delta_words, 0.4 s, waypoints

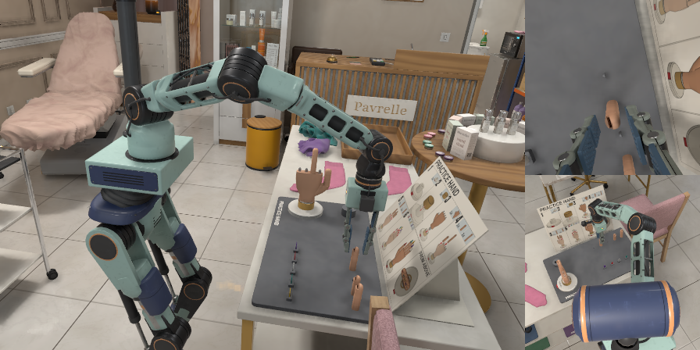R 283 600 876, 0 100 -1, 99 0 -15, 36. Base. Camera 693, 2 42 91, 100 -5 0

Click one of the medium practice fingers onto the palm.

R down 26 tipaway 0 B500500500
